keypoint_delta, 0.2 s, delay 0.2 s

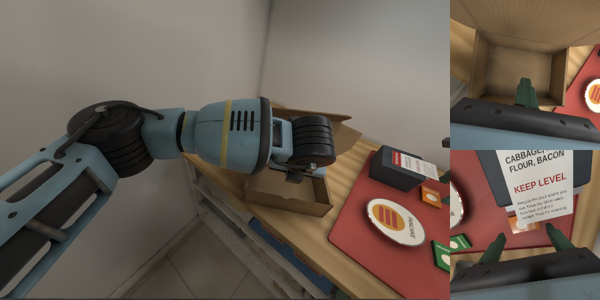R 665 433 264, 0 100 -1, 61 1 79, 83. L 181 371 282, 20 90 40, 94 -7 -32, 0. Base. Head 0 45. Camera 492, 0 71 71, 100 0 0

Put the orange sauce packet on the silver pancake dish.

R500502501499502502500500501 L500500500 B500500500
